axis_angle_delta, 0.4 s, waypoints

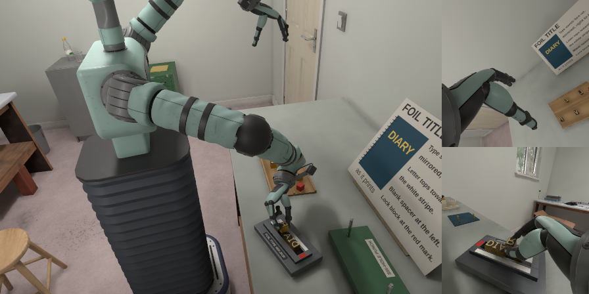R 364 -416 915, 2 -71 -70, -95 -22 20, 8, tips 13 25 104, 13 54 105, 5 37 53. L 465 -52 1310, 0 0 -100, -100 0 0, 81, tips 13 10 103, 18 -89 104, 3 -90 105. Base. Camera 140 -924 1554, 13 82 -56, 97 -22 -10

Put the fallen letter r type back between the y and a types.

right position: 0.0 -0.1 -0.9; rotation: 0.47 0.88 -0.07 0.6; gripper: 0.0; thumb: 0.1 0.8 -0.3; index: 0.1 -0.8 -0.2; middle: 0.0 0.0 0.0
left position: 0.0 0.0 0.0
base: 0.0 0.0 0.0
